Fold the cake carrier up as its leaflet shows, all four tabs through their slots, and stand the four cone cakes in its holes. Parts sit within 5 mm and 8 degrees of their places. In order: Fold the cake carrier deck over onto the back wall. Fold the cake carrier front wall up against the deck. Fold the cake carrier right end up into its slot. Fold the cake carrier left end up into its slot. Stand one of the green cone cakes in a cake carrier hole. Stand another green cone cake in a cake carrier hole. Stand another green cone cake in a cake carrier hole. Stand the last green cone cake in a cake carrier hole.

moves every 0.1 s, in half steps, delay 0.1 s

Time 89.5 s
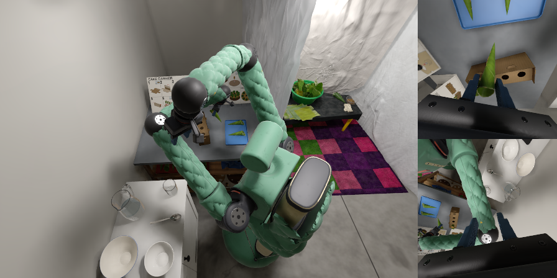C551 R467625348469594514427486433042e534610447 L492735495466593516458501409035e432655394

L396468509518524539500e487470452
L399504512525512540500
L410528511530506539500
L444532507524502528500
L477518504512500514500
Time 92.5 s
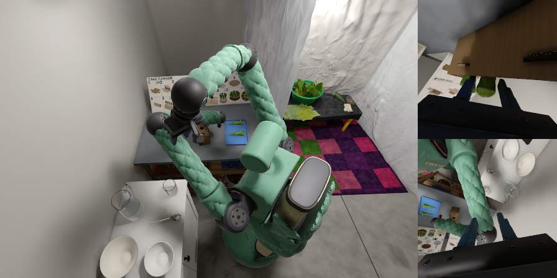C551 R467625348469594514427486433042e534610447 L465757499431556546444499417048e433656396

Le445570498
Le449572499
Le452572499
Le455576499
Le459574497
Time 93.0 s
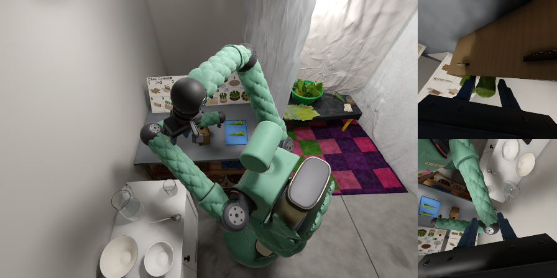C551 R467625348469594514427486433042e534610447 L465757499432557546444499417048e420673396

Le460582498
Le463580498
Le469578498
Le472580498
Le476580499
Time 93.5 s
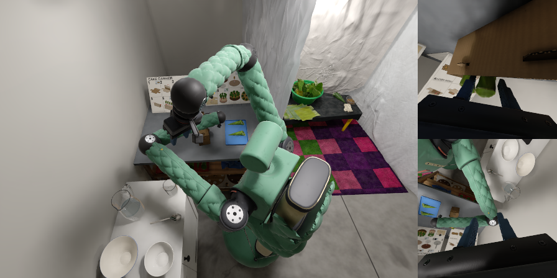C551 R467625348469594514427486433042e534610447 L465758499432557546444499417048e411693396

Le479582499
L501496499500500500505e483576498
L500464500e489538495
L500422500500502503500e495484490
L504400493490516507500e495440476
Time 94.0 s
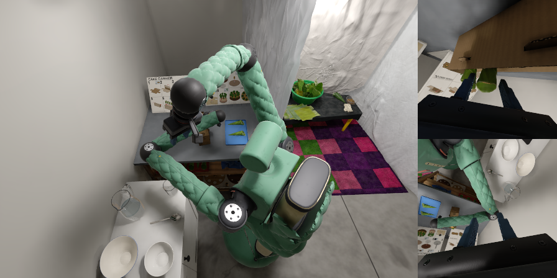C551 R466625348469594514427486433042e534610447 L464752499432557546443499418053e406709395

L509402484476534513500e489424459
L529432478468544517500e492436465
L556474476467548518500e501458484
L575502491465546514500e516472509
L583512514462544508500e528486532
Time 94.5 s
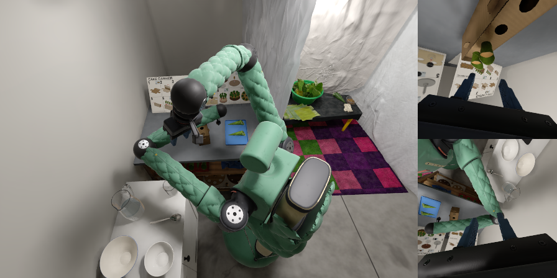C551 R467625347469594514427486433042e535610447 L473736494442560554421472446053e406692389

L583510531459542506500e537490543
L585506535458544504500
L582500533459544506500
L580496531461544504500
L579494530462546505500
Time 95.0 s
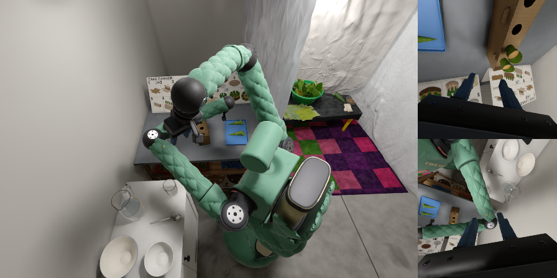C551 R467625348469594514427486433042e534610447 L495738502459577548411455496053e417687400

L577492529462548505500
L576492524465546505500
L577492520465546505500
L580496514463548507500e557502548
L581498510463548507500e561504549
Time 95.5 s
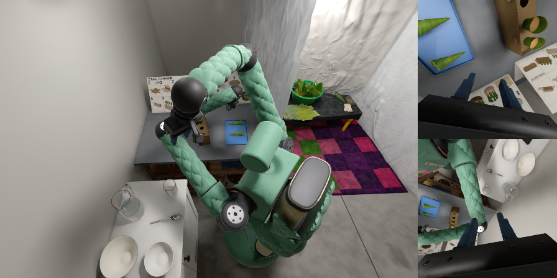C551 R467625348469594514427486433042e534610447 L516737509472590533424458550053e431686413

L578506505463546504500e555518546
L572516496465546503500e552524544
L565530489468548505500
L559544484469550509500
L542558482472550512500
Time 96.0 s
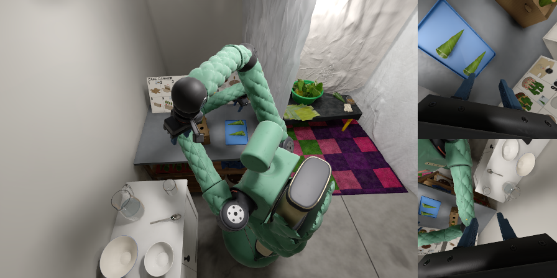C551 R467625348469594514427486433042e534610447 L536743509477597512459479589053e448689426

L528566482475550515500
L515574487476546516500
L507558493483532512500e516548521
L501526496
L498502496499502501500
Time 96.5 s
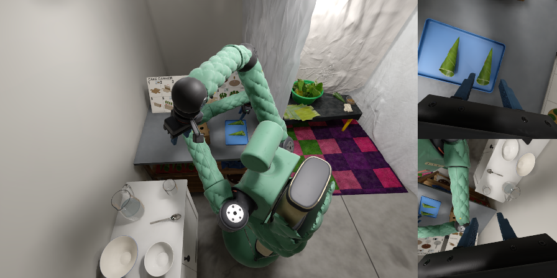C551 R467625348469594514427486433042e534610447 L542760506468595503497496600053e457698433

hold
hold
hold
Le497518503
Le493536504
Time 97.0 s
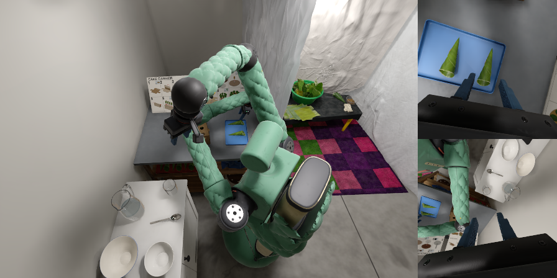C551 R467625348469594514427486433042e534610447 L542760506467595503498496600053e457699433

Le492548506
Le490550505
L501504496500502500500
L503528497496508502500e501506501
L503552497493510504500e510498504
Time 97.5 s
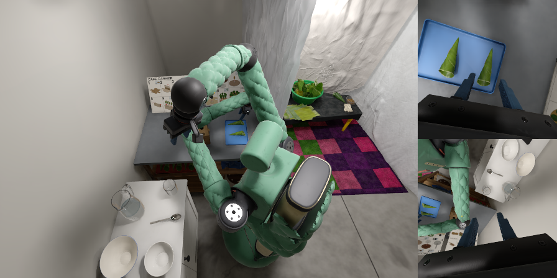C551 R467625348469594514427486433042e534610447 L542761506468595503499497600053e456708434

L501560499e503530506
L500558497499502501500e497550506
L500534497500502500500e493540502
Le499514501
hold
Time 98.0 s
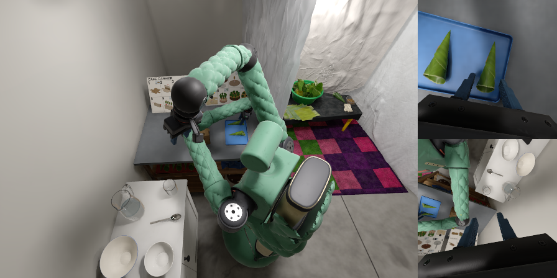C551 R467625348469594514427486433042e534610447 L542775506466594501503500600053e457714436

hold
L501498499
hold
L499498499
hold
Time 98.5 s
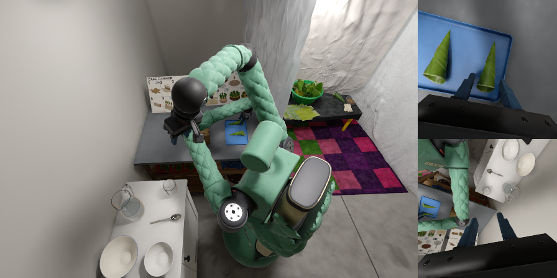C551 R467625348469594514427486433042e534610447 L542775506466594501503500600053e457714436

hold
L500500497
L500512497e503486500
L500522497500500500488e504474498
L501516499e501486499
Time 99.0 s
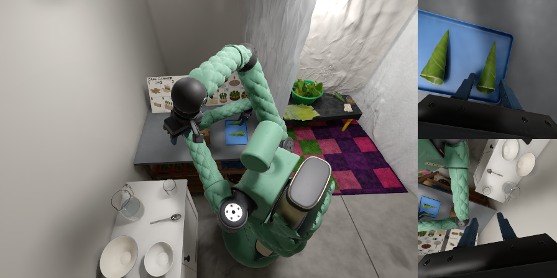C551 R467625348469594514427486433042e534610447 L542777506466594501503500600053e457712436

L501508499
hold
hold
L500500497
hold
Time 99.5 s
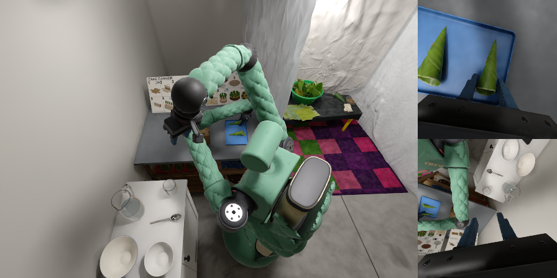C551 R467625348469594514427486433042e534610447 L542779506466594501503500600041e458710436

hold
hold
L500496497500500500497
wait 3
L501498499501500499497
hold
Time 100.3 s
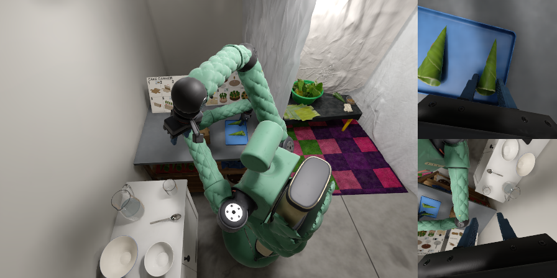C551 R467625348469594514427486433042e534610447 L542779506466594501503500600038e458710436

L500474497503498500500
L500434497504494501497
L499410499513482498500e490456488
L493410499525466496500
L484418499532456495497
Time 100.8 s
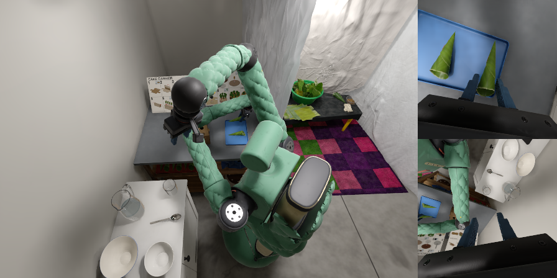C551 R467625348469594514427486433042e534610447 L541765507467594505493492599036e457704434

L477424501534454490500
L469426501532452489500
L462428500532450489500
L459432497531452488497e455476466
L453434494531452488500e453472462
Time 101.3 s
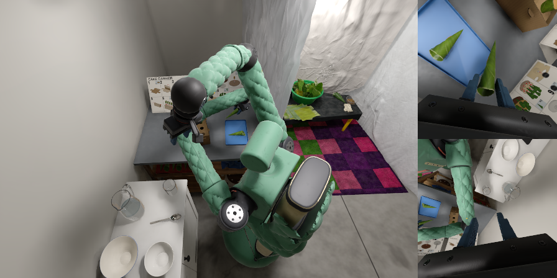C551 R467625348469594514427486433042e534610447 L533745507470593520449466579035e447695427

L447440492532452492500e453476462
L445444492537456496500
L440448491539456496500
L436454486539456496500
L432456482539456496500
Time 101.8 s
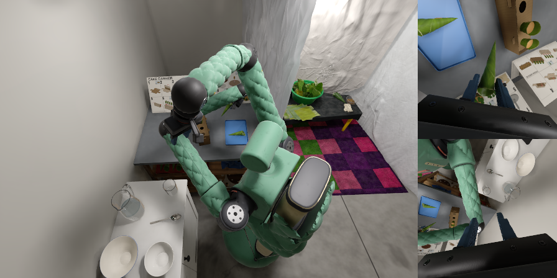C551 R467625348469594514427486433042e534610447 L518730506465586538420452535034e435687417

L430462478538456495500
L430468473539456493500
L428474468539456493500
L425480463538456492500e454476441
L425490457539456490500e458462433
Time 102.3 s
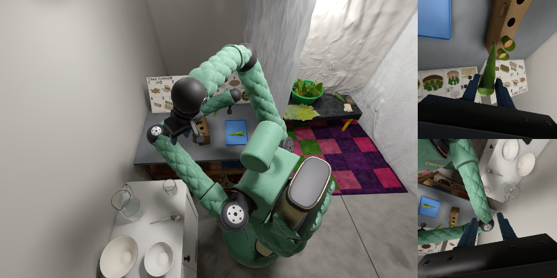C551 R467625348469594514427486433042e534610447 L498722500451572549413455480034e422684405

L428496451539458490500e457478438
L430504448539458490500e464474439
L426508450539458490500e464484442
L425512454541458489500e467486444
L435530467536460488500e478492463
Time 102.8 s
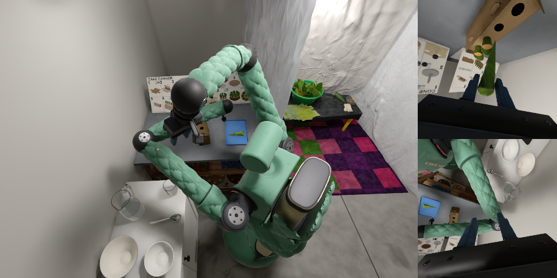C551 R467625348469594514427486433042e534610447 L477723487437558552427480434034e412675388

L451554485528464485500e481526491
L474556498515476487500
L489528503505488494500
L500504500
hold
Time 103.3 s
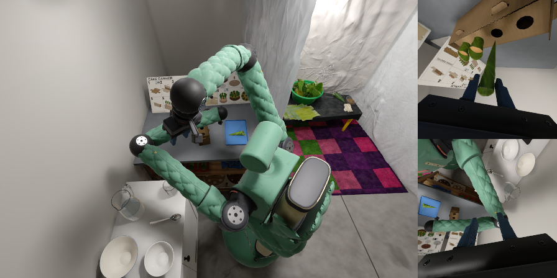C551 R466625348469594514427486433042e534610447 L467734485431556547444500417034e407679384

hold
hold
L501498501
hold
L504496501
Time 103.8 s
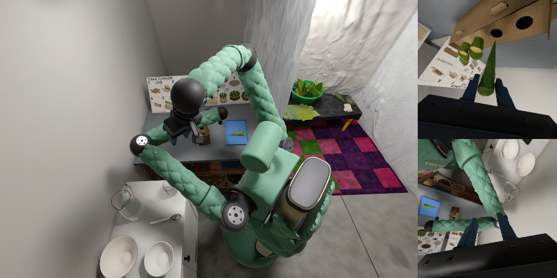C551 R467625348469594514427486433042e534610447 L467734484431556547444500417034e408679384

hold
hold
hold
L503544497503500503500
L503588497e494550521
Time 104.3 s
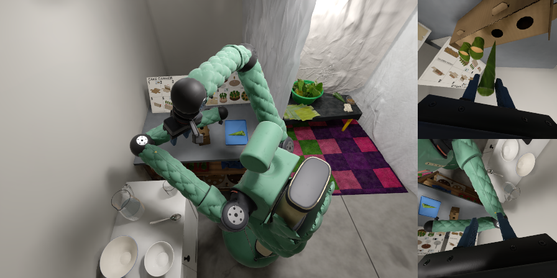C551 R467625348469594514427486433042e534610447 L467734485431555547444500417034e408679385

L501592499502500504500e497550524
L503576500e495546520
L504554498500500500500e493540513
L503530497e493528504
L503514497e496514502
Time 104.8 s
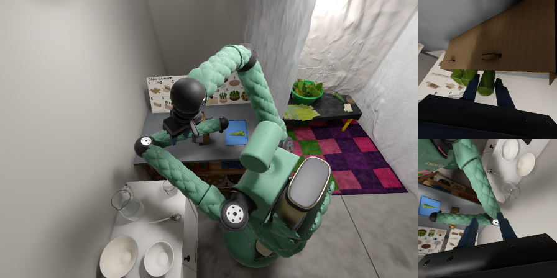C551 R467625348469594514427486433042e534610447 L467756484430554547444500417034e407690390

L501506499
hold
hold
L503500500500500500514
hold
hold
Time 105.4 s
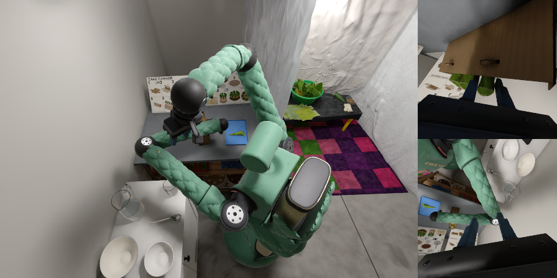C551 R467625348469594514427486433042e534610447 L467757484430554547444500417037e407691391

hold
L501472499500500500505
L501428499e499466480
L511406500490510502500e501448473
L524414501470524505500e506442476
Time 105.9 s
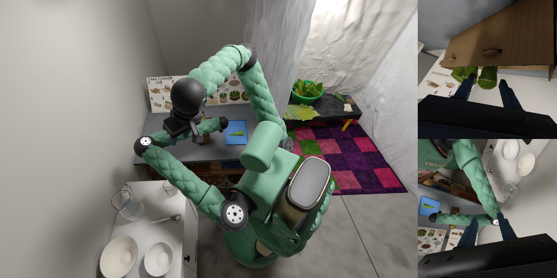C551 R466625348469594514427486433042e534610447 L467751484430554547444500417053e407688389

L541434500459536508500e515444484
L558452502456540508500e521454498
L569462505456542508500e527464512
L574474503458542510500e529470519
L579482503459544511500e533476526
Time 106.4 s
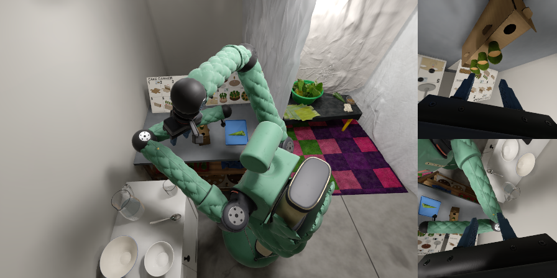C551 R467625348469594514427486433042e534610447 L479734485441566547422470444053e413672387

L578488502462544511500e533484529
L578494502462544511500e535490533
L578496502461544513500
L577500503461544513500
L575504502461544513500
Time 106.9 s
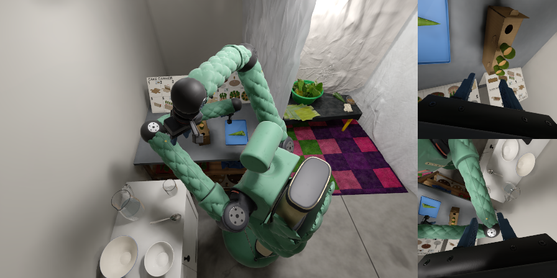C551 R467625348469594514427486433042e534610447 L501732485452577542415448496053e424665395

L572508502462544511500
L571510501462544511500
L568516501461544513500
L565524501461544513500
L556532493461542513500
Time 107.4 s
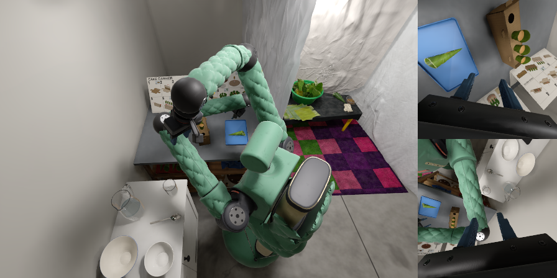C551 R467625348469594514427486433042e534610447 L521735486458585531432447551053e438666408

L549540480459542511500
L547544473459544508500e528528534
L544544473459544508500
L540546480459542508500
L536552485461542510500
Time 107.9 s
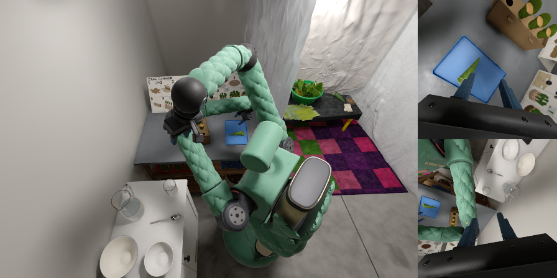C551 R467625348469594514427486433042e534610447 L534746481458589514466470589053e449672419

L526560486465542511500
L514566491469540509500
L507554493478528506500
L503524494490512505500
hold
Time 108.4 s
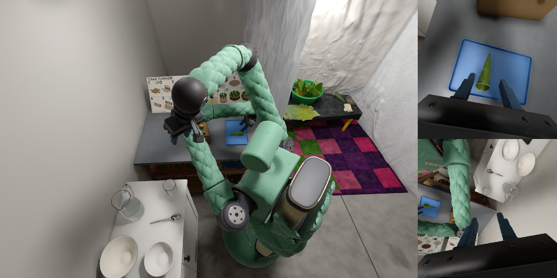C551 R467625348469594514427486433042e534610447 L541763479452588502503499600053e457682428

L500496497
hold
hold
hold
hold
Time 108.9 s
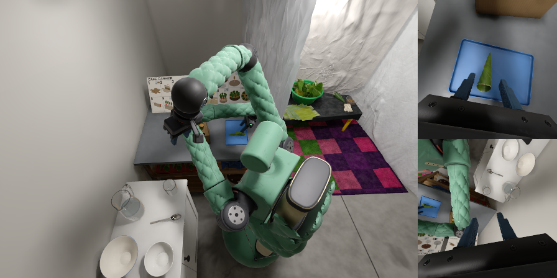C551 R467625348469594514427486433042e534610447 L541763479452587502504500600053e457682428

L498496496
hold
hold
hold
L501540499
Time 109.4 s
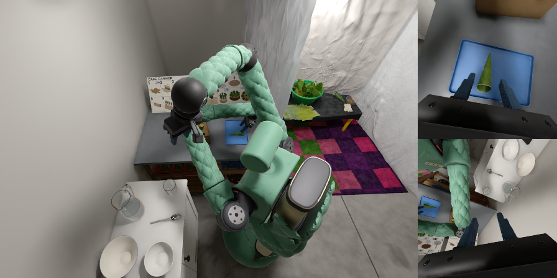C551 R467625348469594514427486433042e534610447 L540763479452587502504500600053e457682428

L501576499e503540517
L503568497e500538514
L503538497501498499488e490544510
L501522496e486540506
L500508497500500500500
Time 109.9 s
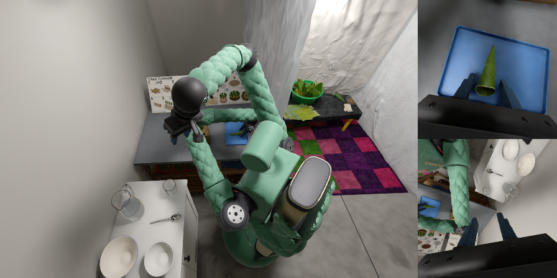C551 R467625348469594514427486433042e534610447 L541778479452588502503500600053e458690431

hold
hold
L501500499500500500497
hold
hold
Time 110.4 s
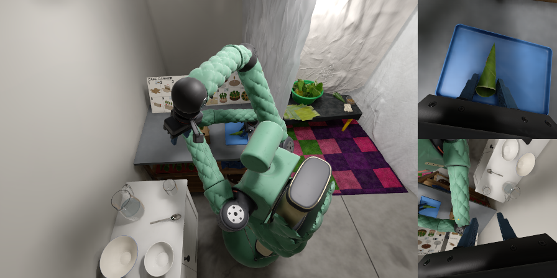C551 R467625348469594514427486433042e534610447 L541778479452588502503500600040e457692432

L500498497
hold
hold
hold
L500498497500500500497
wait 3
L500474497503498500497
L501434499506496497500
L499410499512484493500
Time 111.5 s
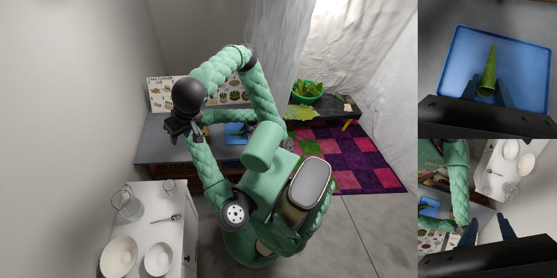C551 R467625348469594514427486433042e534610447 L541777479452588502503499600037e457692431

L493412499522466488497
L484420499531456485500
L477424498532454483500e448472459
L470428497531452482500e443474455
L463430498529450481497e442478451
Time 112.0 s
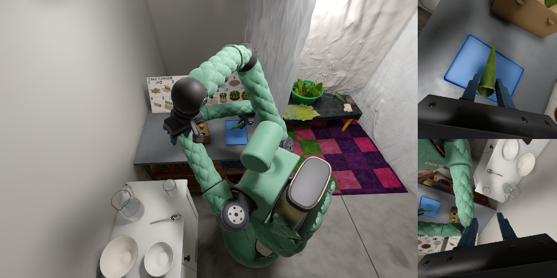C551 R467625348469594514427486433042e534610447 L538755479461592508472480594035e447682423

L456434497529452483500
L452438496534454488500
L448444497535454489500
L443448499535454489500
L439450498535454489500
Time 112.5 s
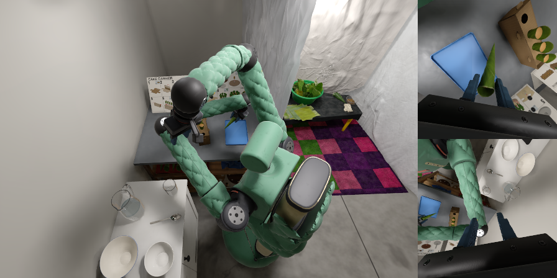C551 R467625348469594514427486433042e534610447 L525738479469593521430463561034e433675409

L433454495535454489500
L429460494534454488500
L428464492532454489500
L423468491534452490500
L423474488534452490500e453496439
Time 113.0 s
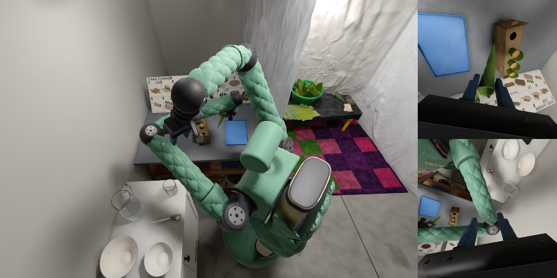C551 R467625348469594514427486433042e534610447 L506726479467587536409460511034e419671393

L420474486535452492500
L422474481534454493500
L421470476535452492500
L425466471537454493500
L434486471534452493500e470506453
